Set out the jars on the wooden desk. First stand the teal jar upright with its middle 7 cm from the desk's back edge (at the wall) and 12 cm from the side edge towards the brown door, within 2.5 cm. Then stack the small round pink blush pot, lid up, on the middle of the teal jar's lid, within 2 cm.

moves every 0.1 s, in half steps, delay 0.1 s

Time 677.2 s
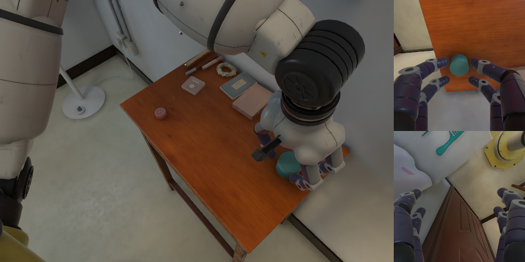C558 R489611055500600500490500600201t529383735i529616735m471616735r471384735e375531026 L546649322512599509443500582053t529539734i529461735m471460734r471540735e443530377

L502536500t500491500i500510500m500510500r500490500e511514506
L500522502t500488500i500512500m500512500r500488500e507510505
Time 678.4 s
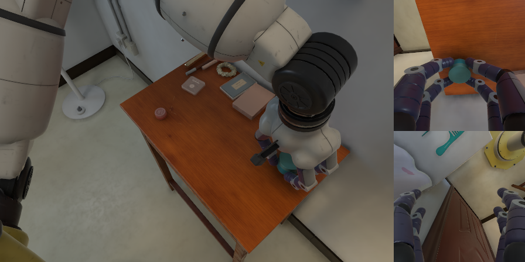C558 R489611055500600500490500600201t529383735i529616735m471616735r471384735e375531026 L546649322513599509443500582028t530527733i529473733m471473733r471528734e442530378

hold
hold
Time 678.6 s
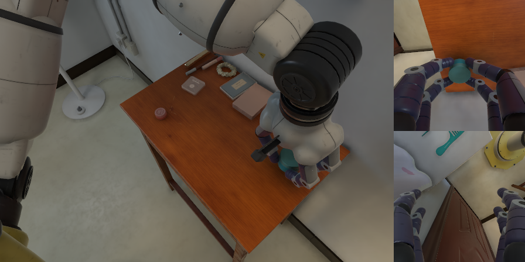C558 R489611055500600500490500600201t529383735i529616735m471616735r471384735e375531026 L546647322513599509443500582028t530527733i529473733m471473733r471528734e442530378

hold
L509498519500496500500
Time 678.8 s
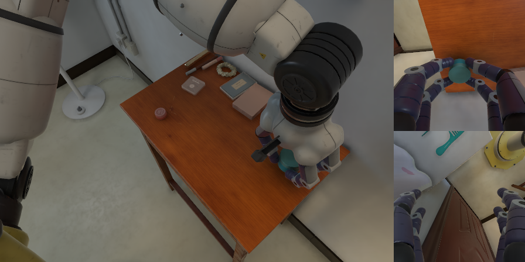C558 R489611055500600500490500600201t529383735i529616735m471616735r471384735e375531026 L546647322513599509443500582028t530527733i529473733m471473733r471528734e442530378

L519498540500494500500e500514512
L530500562500492500500e501520520
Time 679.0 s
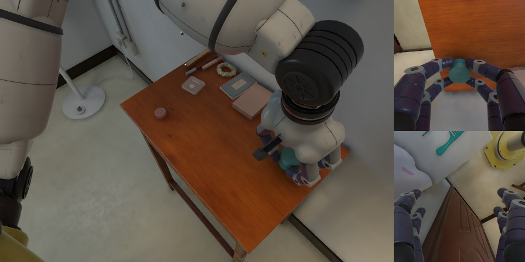C558 R489611055500600500490500600201t529383735i529616735m471616735r471384735e375531026 L548647326513599509441500581028t530527733i529473733m471473733r471528734e442531378

L534504573500490500500e501522520
L537506575500490500500e503520518
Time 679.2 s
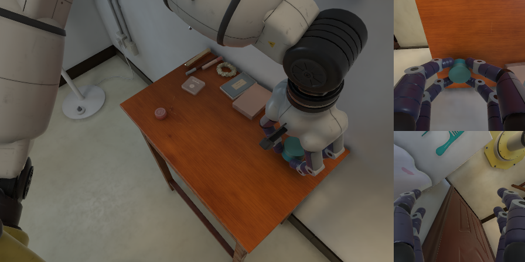C558 R489611055500600500490500600201t529383735i529616735m471616735r471384735e375531026 L552647333512599509439500579028t530527733i529473733m471473733r471528734e442533381

L532514570502492500500e506520513
L524526549502494498500
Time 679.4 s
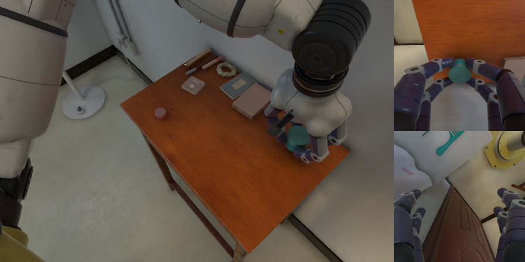C558 R489611055500600500490500600201t529383735i529616735m471616735r471384735e374531026 L555649341511599509436500577028t530527733i529473733m471473733r471528734e443536383

L512534526504496497500
L504530510
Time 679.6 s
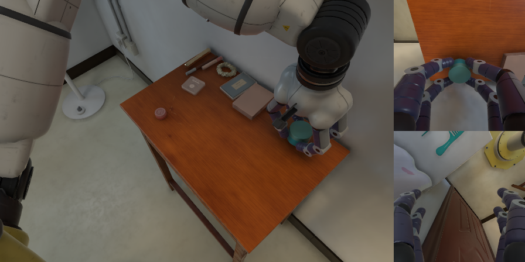C558 R489611055500600500490500600201t529383735i529616735m471616735r471384735e375531026 L557652344511599509435500576028t530527733i529473733m471473733r471528734e444537383

L500520502t499493497i500511496m500511496r500487495
L500508498t500498499i500504499m500504499r500495499
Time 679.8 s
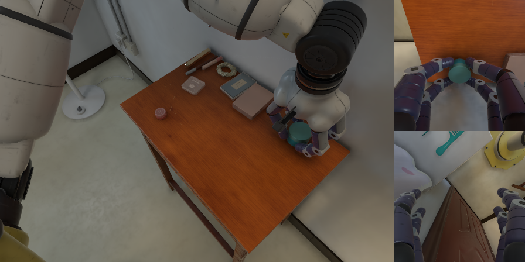C558 R489611055500600500490500600201t529383735i529616735m471616735r471384735e375531026 L557655344511599510435500576028t530527733i529473733m471473733r471528733e445538383

Lt500501500i500499500m500499500r500501500
L500502500t500503500i500497500m500497500r500503500
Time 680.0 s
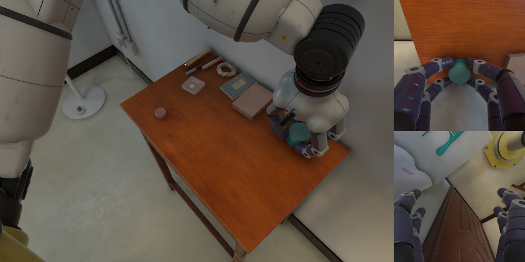C558 R489611055500600500490500600201t529383735i529616735m471616735r471384735e375531026 L557655344512599510435500576030t530528733i529472733m471472733r471529734e445537383

Lt500505500i500495500m500495500r500505500
Lt499512501i500488500m500488500r500511500
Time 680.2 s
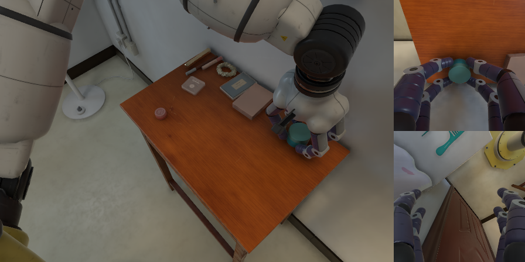C558 R489611055500600500490500600201t529383735i529616735m471616735r471384735e375531026 L557655344512599510435500576035t530531733i529470733m471470733r471532734e445537383

Lt499511501i500488501m500487501
Lt500506501i500492501m500493501r500506501
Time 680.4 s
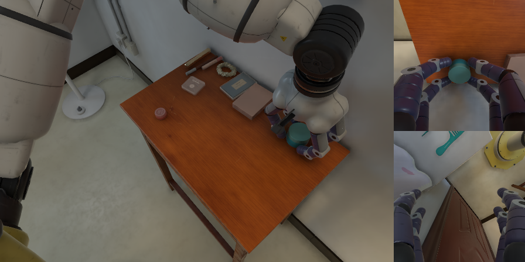C558 R489611055500600500490500600201t529383735i529616735m471616735r471384735e375531026 L557655344512599510435500576052t530539734i529462734m471461734r471539734e445537383

L500498500t500501501i500499501m500499501r500501501
L500486500
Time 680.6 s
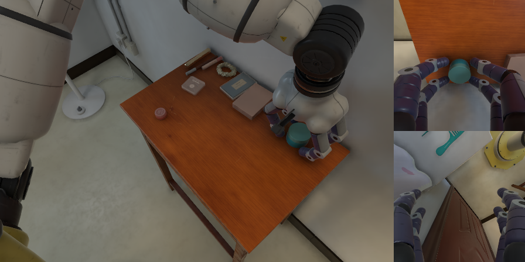C558 R489611055500600500490500600201t529383735i529616735m471616735r471384735e375531026 L557655344512599510435500576056t530541734i529459734m471459734r471541735e445537383

L500472500t500499500i500501500r500499500
L492450499e482490503
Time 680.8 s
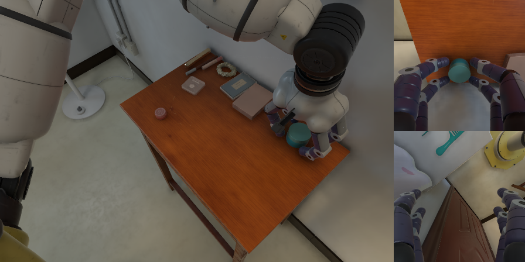C558 R489611055500600500490500600201t529383735i529616735m471616735r471384735e375531026 L557652344512599510435500576054t530540735i529460735m471460735r471540735e444537383

L478440504
L447446511
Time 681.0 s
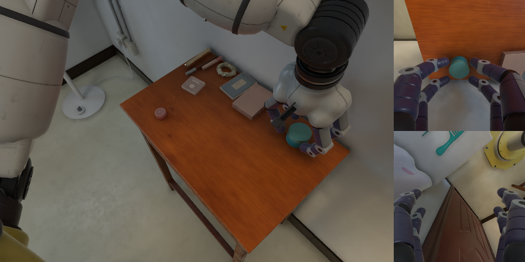C558 R489611055500600500490500600201t529383735i529616735m471616735r471384735e375531026 L555646345512599510435500576054t530540735i529460734m471460735r471540735e440535384

L414460518
L394482521498498502500e409508551
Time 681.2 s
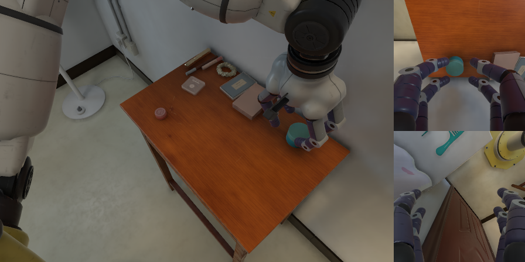C558 R489611055500600500490500600201t529383735i529616735m471616735r471384735e374532026 L547642346513599510435500576054t530540734i529460734m471460735r471540735e432534387

L386496525497498505500e408522557
L386506525497500507500e410532557
